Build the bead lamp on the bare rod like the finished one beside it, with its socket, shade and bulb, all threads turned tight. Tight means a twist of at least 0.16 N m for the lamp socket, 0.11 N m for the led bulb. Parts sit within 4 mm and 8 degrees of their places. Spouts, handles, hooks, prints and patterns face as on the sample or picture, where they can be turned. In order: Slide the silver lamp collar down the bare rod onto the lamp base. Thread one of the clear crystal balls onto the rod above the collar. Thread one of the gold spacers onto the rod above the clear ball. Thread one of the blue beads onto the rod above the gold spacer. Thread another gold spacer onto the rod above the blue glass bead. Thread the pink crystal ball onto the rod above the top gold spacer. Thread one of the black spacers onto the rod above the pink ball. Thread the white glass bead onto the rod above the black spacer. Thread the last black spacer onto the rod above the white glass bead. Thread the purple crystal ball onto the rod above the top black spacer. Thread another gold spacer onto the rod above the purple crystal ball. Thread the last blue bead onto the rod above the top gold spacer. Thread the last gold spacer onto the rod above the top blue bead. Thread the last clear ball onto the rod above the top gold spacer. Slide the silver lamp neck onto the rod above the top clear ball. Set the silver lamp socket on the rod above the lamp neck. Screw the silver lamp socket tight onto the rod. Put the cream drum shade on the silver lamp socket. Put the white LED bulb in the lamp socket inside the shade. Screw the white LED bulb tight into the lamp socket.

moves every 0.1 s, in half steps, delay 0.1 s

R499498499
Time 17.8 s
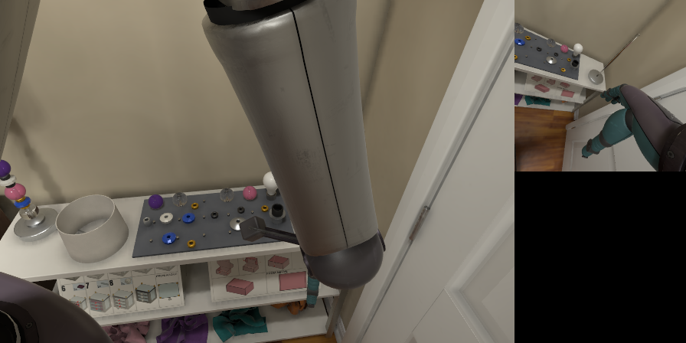C539 R526616323500600500530500596096t515488623i521606624m504606625r487607622l472604602e493481289

R499504499
R499518499e501520501
R499538499e503538500
R499556499e504556501
R499564499e506562503
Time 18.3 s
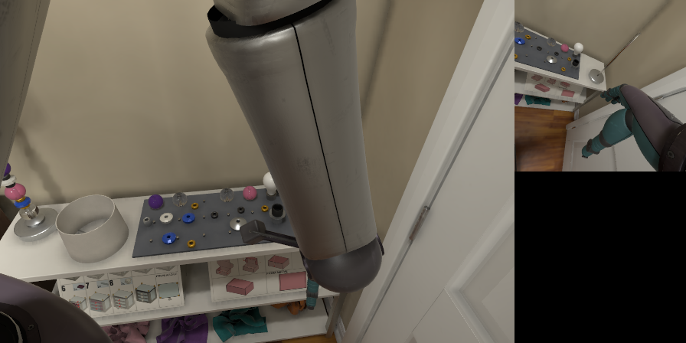C539 R526618323500600500529500596096t515488623i521606624m504606625r487607622l472604602e493484289

R499562499e504562501
R499552499e497554500
R499536499e490540496
hold
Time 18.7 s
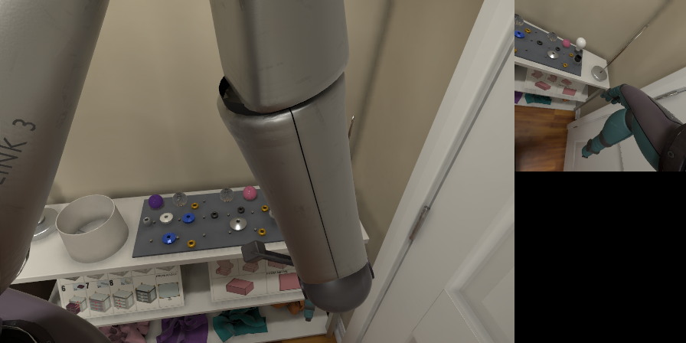C539 R526629323500600500529500596096t515488623i521606624m504606625r487607622l472604602e493495289

hold
hold
hold
hold
B508498500
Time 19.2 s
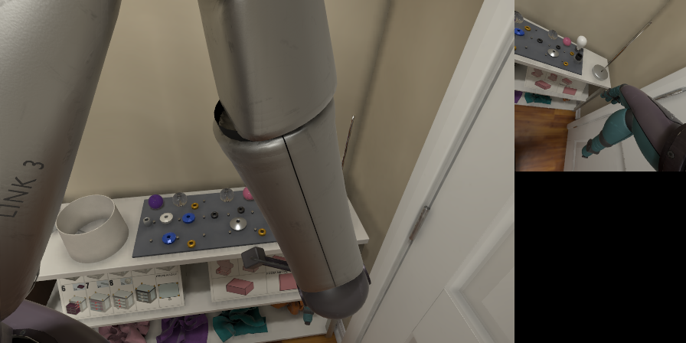C539 R526631323500600500529500596096t515488623i521606624m504606625r487607622l472604602e493496289

B521495500
B536491500
B548488500
B556486500
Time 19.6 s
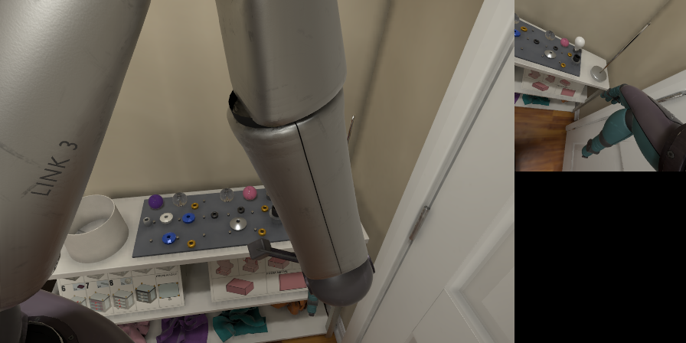C539 R529630328500600500530500596096t515488623i521606624m504606625r487607622l472604602e497496295

B560486500
B558486500
B553487499
B544489499
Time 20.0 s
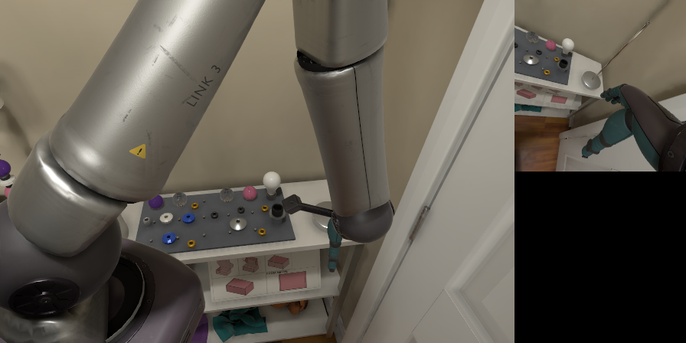C539 R544631353500600500529500596096t515488623i521606624m504606625r487607622l472604602e512496321

B532492500
B516496500
hold
hold
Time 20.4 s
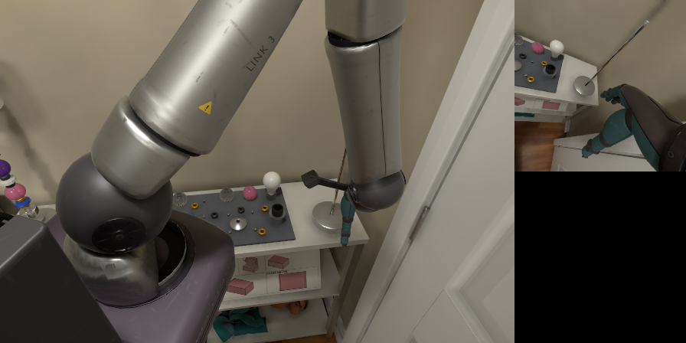C539 R550631363500600499530501596096t515488623i521606624m504606625r487607622l472604602e517496328

hold
hold
hold
hold
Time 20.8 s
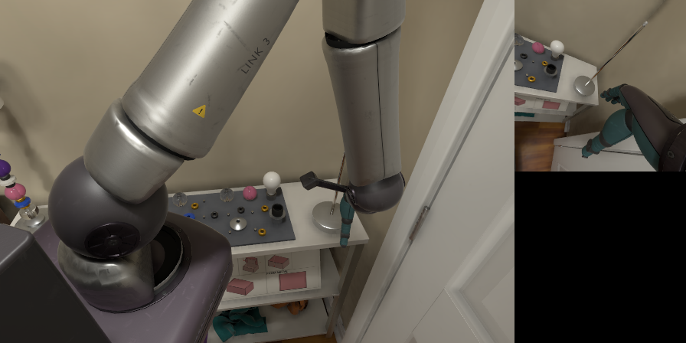C539 R549631362500600500530500595096t515488623i521606624m504606625r487607622l472604602e516496328

hold
hold
hold
Ri499500500m500491500r500498500
Ri497500500m500470494r500475500l501490505
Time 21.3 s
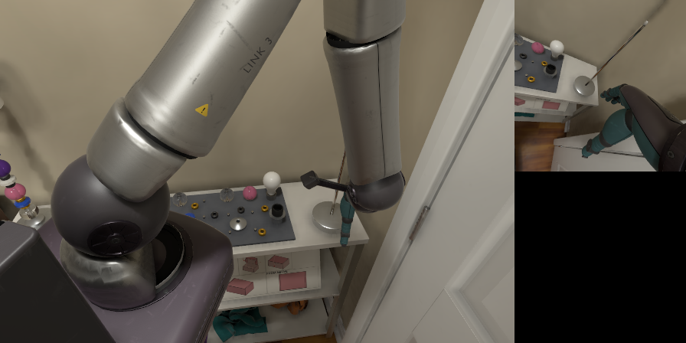C539 R550631362500600500530500596096t515488623i521606624m504606625r487607622l472604602e517496328

Ri495500500m501448474r501445484l504460505
Ri495500500m502451454r502442458l507438483
Rm502472458r502464448l506450456
Rr501489467l503478457
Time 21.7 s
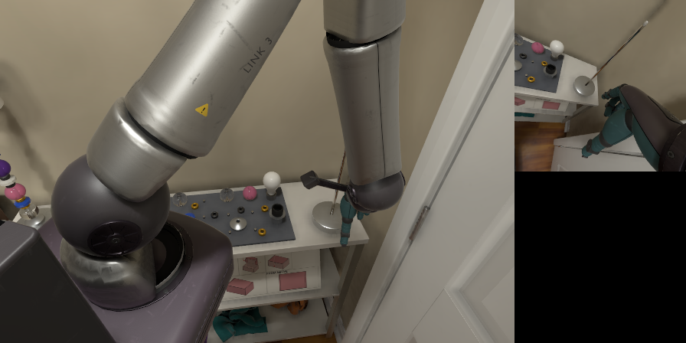C539 R550631362500600500530500595076t515488623i516605624m505552598r488551603l476560605e517496328

Rr501499489l500499478
Rr501500498l500501494
Rr500500498l501500498
Rr500500496l500500496
Rl500501497
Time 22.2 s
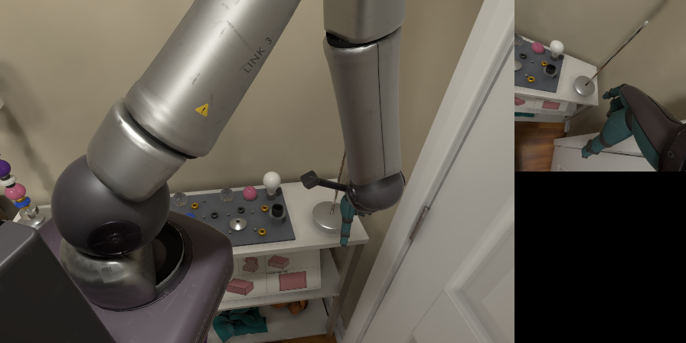C539 R550631362500600500530500595072t515488623i515605624m506543575r490540569l479539562e517496328

Rl500500499
R496502501500502500500t500507502i500488502
R480514511503508503500t500512502i500483502
R461530526506514506500t500511501l500500499
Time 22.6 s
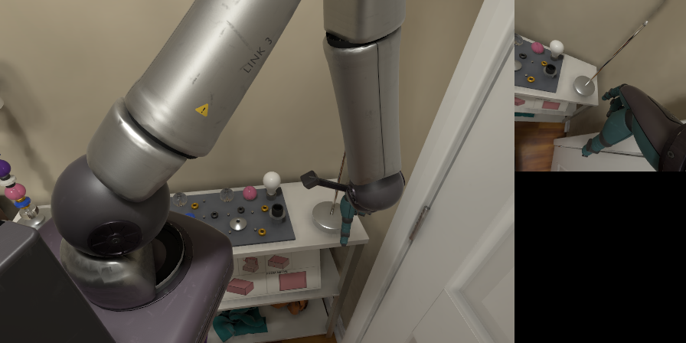C539 R550631362500600500530500595064t515491624i515598625m506543575r490540566l479539560e517496328

R435548546509524508500t500510500i500496500
R417562559510532513500t500502500i500497500
R404574569511538514500t500515501i501483500m500500497r500501498l500501498
R400578570511540514500t500504500i500496500m500500499r500501500l501500500
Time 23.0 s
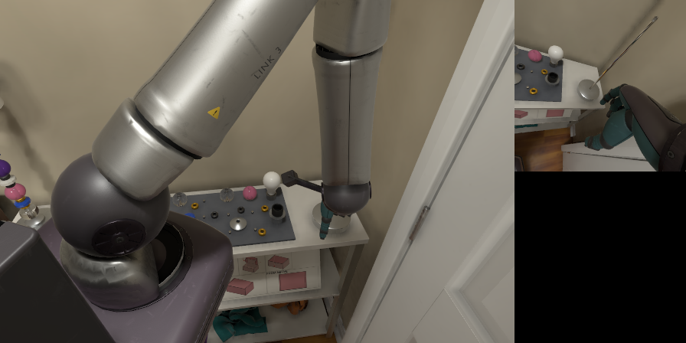C539 R540638370495600505542498591048t515502625i515587626m506543574r490540566l479539559e519500334

R400580570511542514500t501516499i501487499m500500498r500500498l500500499
R399580569511542514500t500495499i500510500m500500502r500500501l500500501
R399580569513542515500l500500501
R399580569511542514500
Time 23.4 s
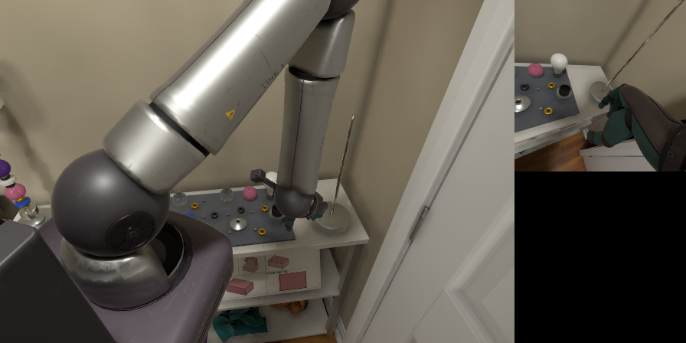C539 R523651382488598513562497579037t516511625i516582626m506543574r490540565l479539559e520513351

R399580569513542513500
R396580569511542514500
R396580569513542515500
R397578570511538514500
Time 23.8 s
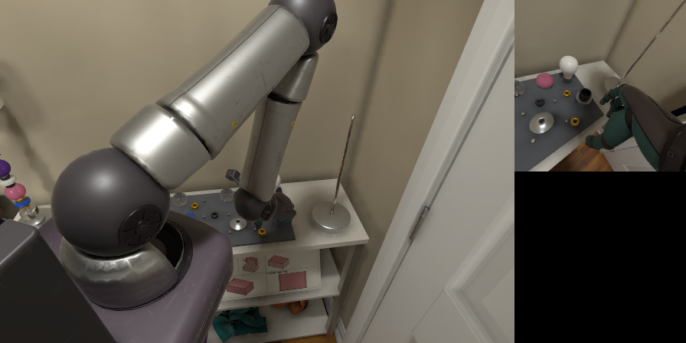C539 R507664394485596523578498563046t515505625i515589626m506544575r490540566l479539560e516529368

R400574567510532510500
R406566564507524507500
R423552553504514504500
R442536539
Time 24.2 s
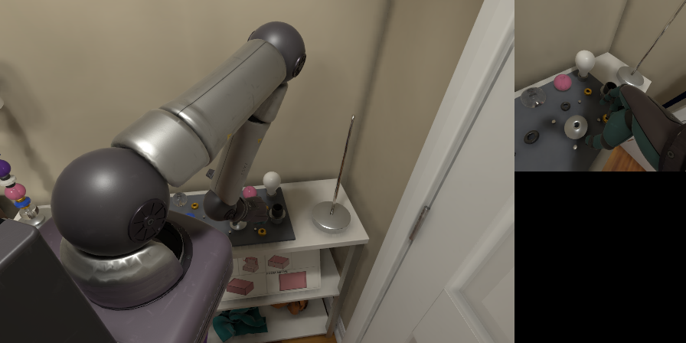C539 R491676406484594531588500548047t515505625i515589626m506544575r490540566l479539560e508545380

R468520522501502501500
hold
hold
R499500499
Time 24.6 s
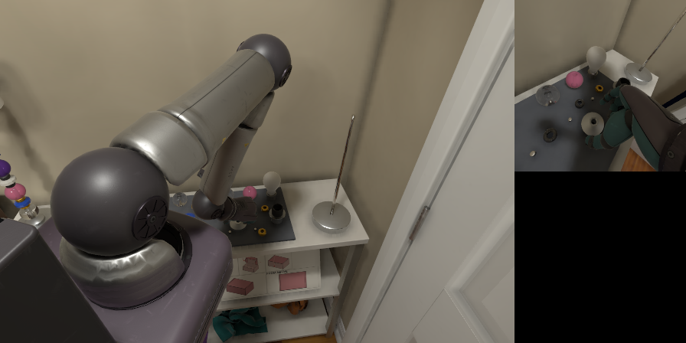C539 R486679410484593532588500547047t515505625i515589626m506544575r490540566l479539560e503551384

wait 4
R501498496
hold
hold
hold
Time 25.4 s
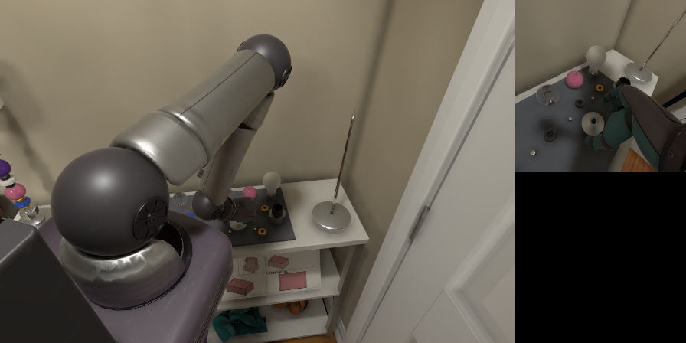C539 R486680409483593532588500547047t515505625i515589626m506544575r490540566l479539560e503551384

R501502499i500501500
R499518501t500503500i500499500m500500499
R497536503t500514500i500488500m500500497r500500498l500500498
R497546503t500502500i500498500m500500499r499500500l501500500
R499544501t500510499i500492499m500500499r500500499l500500499
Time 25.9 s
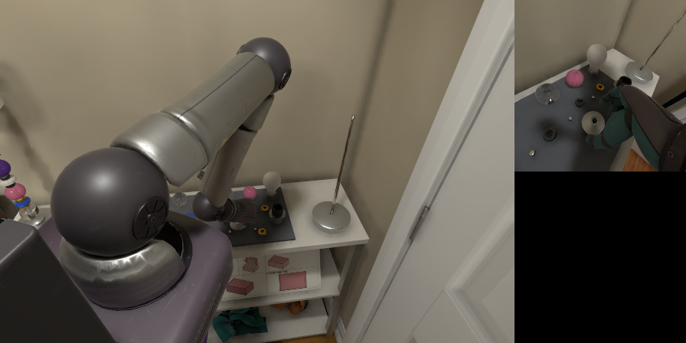C539 R485683410483593532588500547036t515512625i515582626m506544573r490540565l479539559e502556385

R499530499t500495499i500504499m500500502r500500501l500500501
Rt500495500
Rm500500501
hold
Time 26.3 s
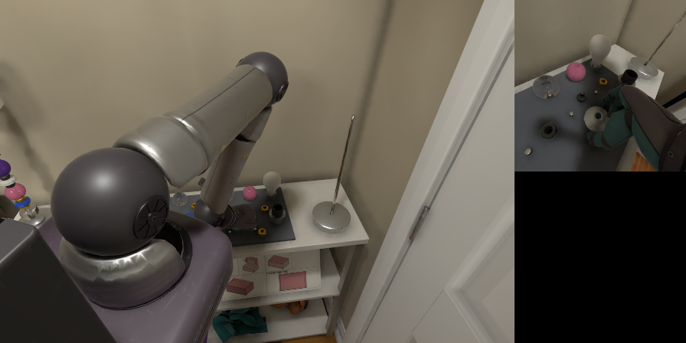C539 R485688410483593532588500547038t515511624i515584625m506543574r490540566l479539559e502559385

Rt499497500
hold
Rt499505500i500494500
Rt499505500
Ri499494500
Ri499495500
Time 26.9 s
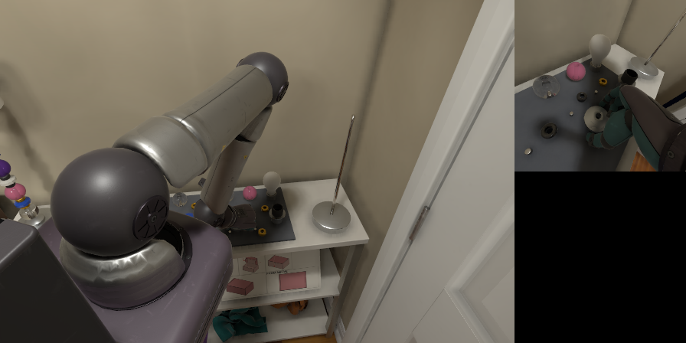C539 R485688410483593531588500547038t516510625i515581625m506544574r490540566l479539560e502559385

Rt499504500i500495500
Rt499499500i500495500
Ri500495500
Rt499501500i500499500
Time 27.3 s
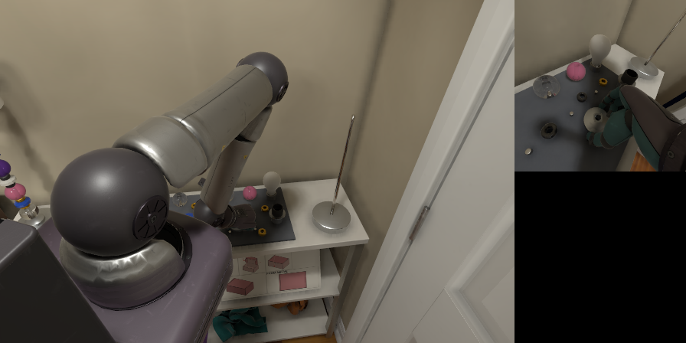C539 R485687410483593532588500547034t516510625i515576625m506543574r490540566l479539560e502559385

Rt500507500i501496500m500500499r500500499l500500499
Rt500512499i501492499m500500497r500500497l501500497
Rt500513499i501490498
Ri501490498m500500497r500500497l501501497
R501490499t500513499i501488498m500500497r500500497
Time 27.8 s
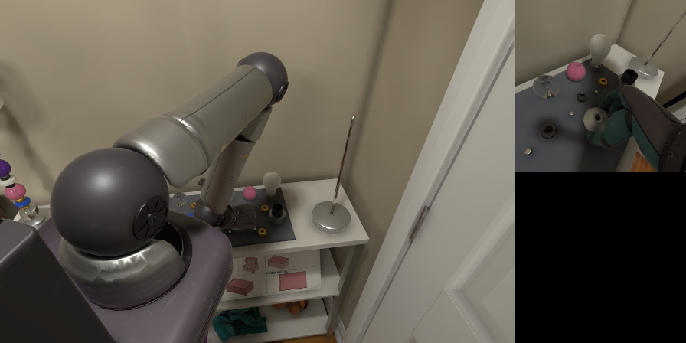C539 R485688410483593532588500547032t516512624i515574625m506544571r490540563l479539557e502559385

R501468499m500500497r500500497l500500498
R506436500500502500500m500500497r500500497l500500498
R513402498500504500500
R525382497500510500500m500500497r500501497l500501498
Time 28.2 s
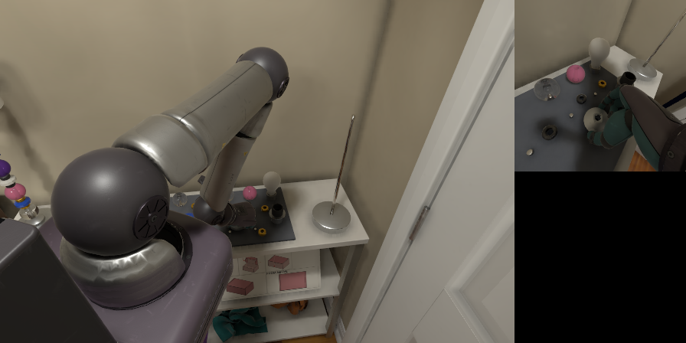C539 R485684410483593532589500547031t515513625i515574625m506544568r490540560l479540554e502555385

R544374495500516500500
R558374495500520500500m500500497l500501498
R569376495500524500500m500501498r500501498e516370438
R573378494500524500500e509372431
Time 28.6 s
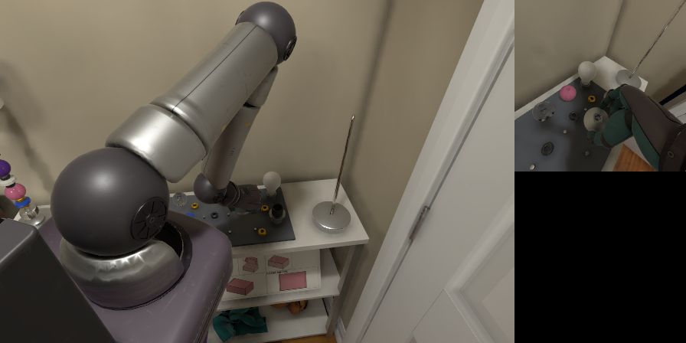C539 R491665410486593533592500540031t515513625i515574625m506544565r490541557l478541552e504536380

R576380494500526500500
R576380494500526500500m500501499r499502499
R575380495500528500500
R576380496500528500500
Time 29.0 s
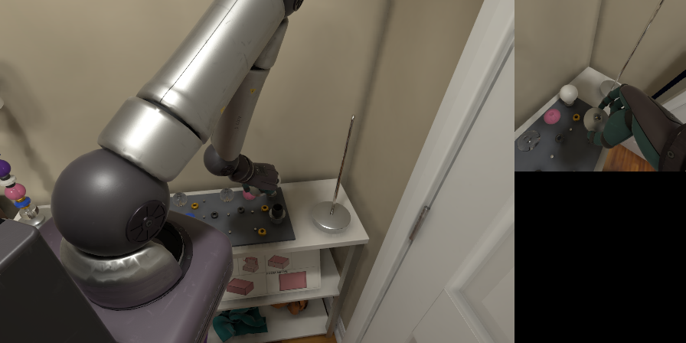C539 R503646409490593534596500527032t515513625i515574625m506545563r490542556l478541551e505515368

R576380496500528500500
R578380495500526500500
R578380495500526500500
R576380496501526501500e451426418
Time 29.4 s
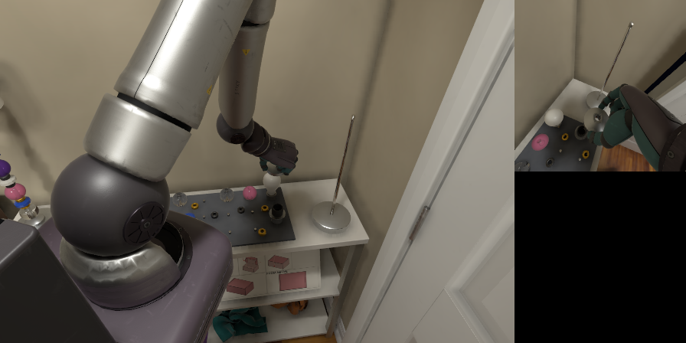C539 R517625409496594535599500510032t515513625i515574625m506545563r490543556l478541551e496494352

R576380496501526501500e455436423
R576380496501526499500e461446425
R576380494500528500500
R581384495500526500500
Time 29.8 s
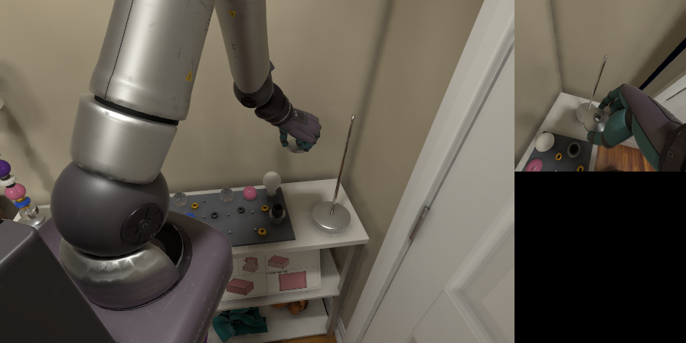C539 R530606409502593536600500496032t515513625i515574625m506545563r490543556l478541551e489484340

R590394494500526500500
R600418495500522500500
R612450495500516500500
R605480493500510500500
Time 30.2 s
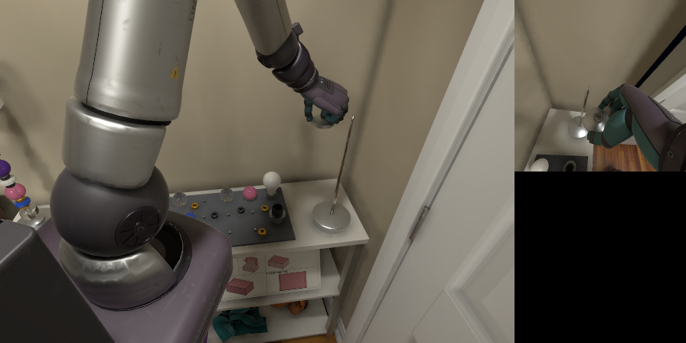C539 R542591408506593535599500483032t515513625i515574625m506545563r490543556l478541551e488482334

R588500494
R558506495
R530504495
hold
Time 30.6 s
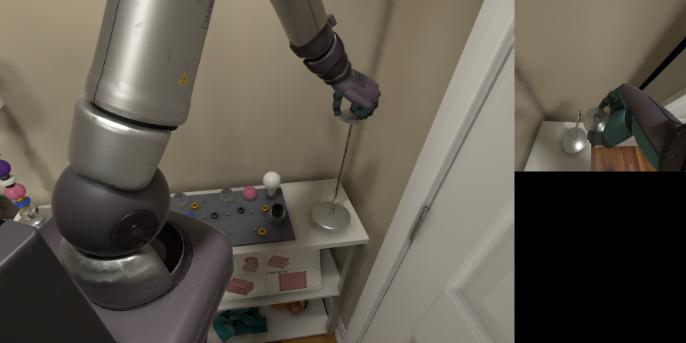C539 R557589408507593535598500479032t515513625i515574625m506545563r490543556l478541551e493484334

Rt502513498
hold
hold
R504500518
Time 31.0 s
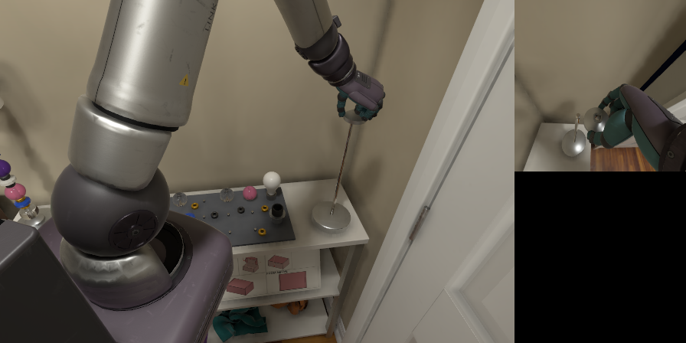C539 R559589408507593535598500479032t516513624i515575625m506545563r490543556l478541551e494484335

R509500540
R512500556
R512502559
R509504542
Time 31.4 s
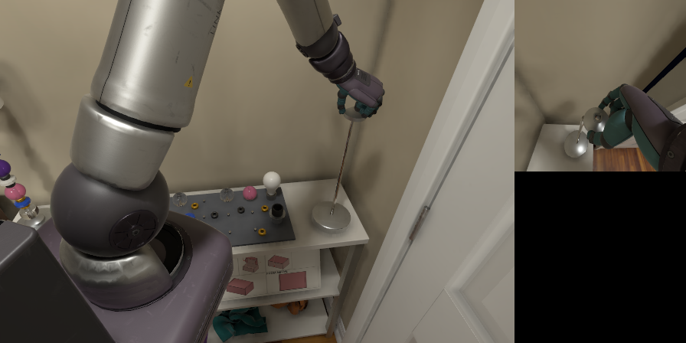C539 R560590414507593535598500479032t516513624i515575625m506545563r490543556l478541551e497487339

R504506524
R501514507
R499524499
R499544496
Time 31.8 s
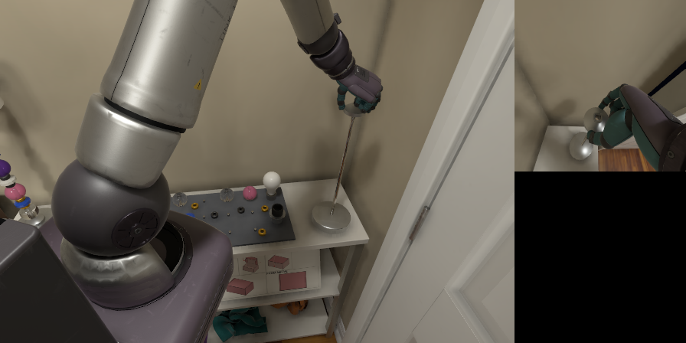C539 R561591418508593535598500479032t516513624i515575625m506545563r490543556l478541551e499489341

R497564494
R497584494
R497598497
R497606497t500512499
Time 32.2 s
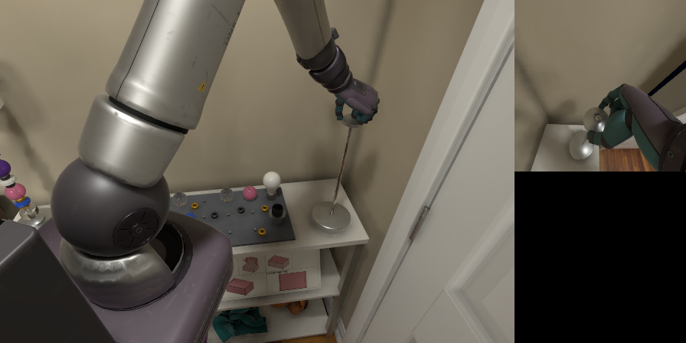C539 R561600418508593535598500479032t516513624i515575625m506545563r490543556l478541551e500492345

R497610497
R497610497
R499610496
R499610499
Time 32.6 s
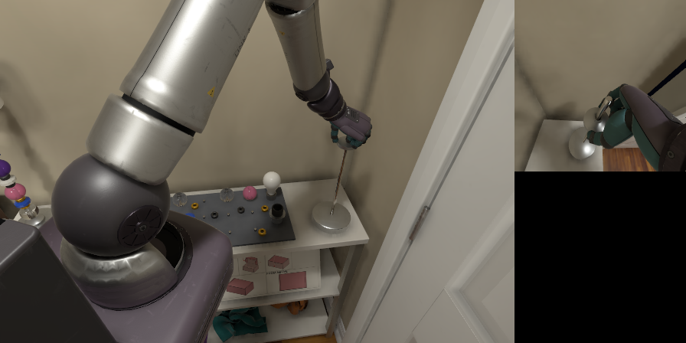C539 R561617418508593535598500479032t516513624i515575625m506545563r490543556l478541551e504500354

R500610497
R499610499
R499610496
R499610499
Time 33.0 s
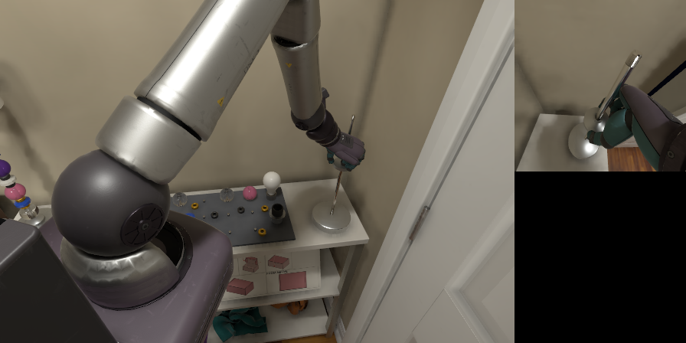C539 R561635418507593535598500479032t516513624i515575625m506545563r490543556l478541551e508512363

R500610497
R499610499
R500610497
R499610496
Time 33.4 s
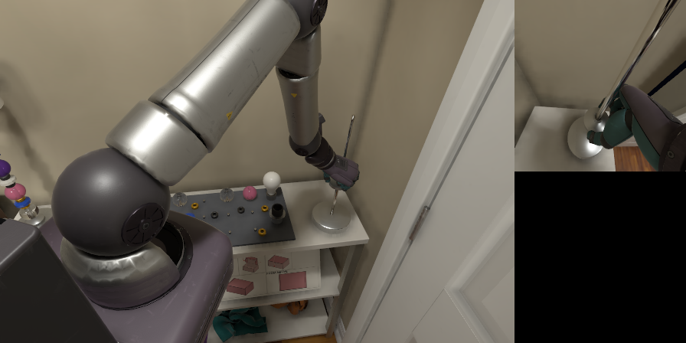C539 R561655418507593535598500479032t516513624i515575625m506545563r490543556l478541551e513530371

R499610496
R499608496
R499600499
R500584500
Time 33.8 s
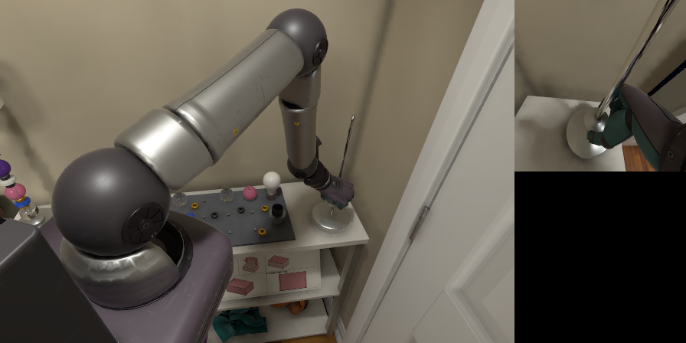C539 R561670418507593535598500479032t516513624i515575625m506545563r490543556l478541551e515541374

R500562500
R500536500
hold
hold
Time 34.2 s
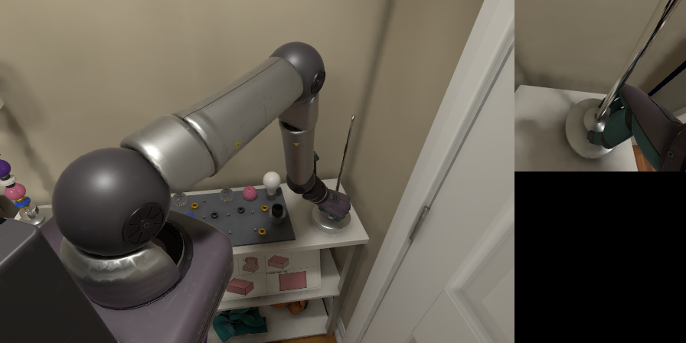C539 R561682418508593535598500479032t516513624i515575625m506545563r490543556l478541551e516553375

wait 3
Rt500509499i501491498
R499498493500498500500t500503500i500497500
R494490475t500499500i500501500
R488482449t500497500i500503500
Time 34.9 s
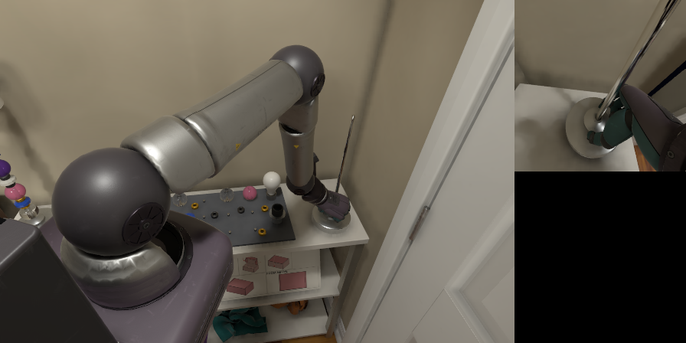C539 R561683417507593535598500480034t516512624i515576625m506545563r490543556l478541551e516553375

R478468417500498500500t500495500i500505500e529454467
R462460401500494500500t500491500i500512500m500499505r500498504l500499502e532440459
R434456427501482501500t499495500m500498507l501498505
R405460471504468501500m500498507r500498507l500499504
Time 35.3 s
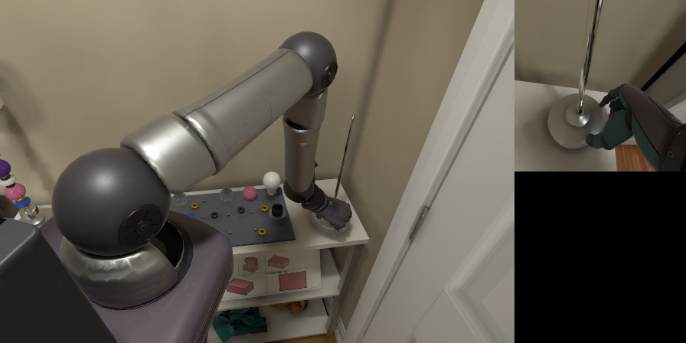C539 R556677404506593535598500483046t515505624i515587625m506544567r490541559l478540554e521545370

R384464518504456501500m500500506r500500504
R376470544504450501500m500500504r500500504l500500502
R375470556504448501500m500500503
R373472558504448501500r500500502l501500502
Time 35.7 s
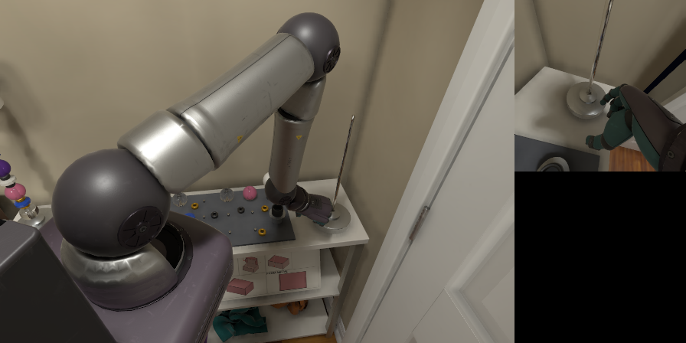C539 R537672409496593537600501508046t515505624i515588625m506543573r490541564l478540557e518539371

R375472559504448501500r500500502
R373474561504448501500l500500502
R376474561504448501500r500499501l500500501
R375472562504448501500
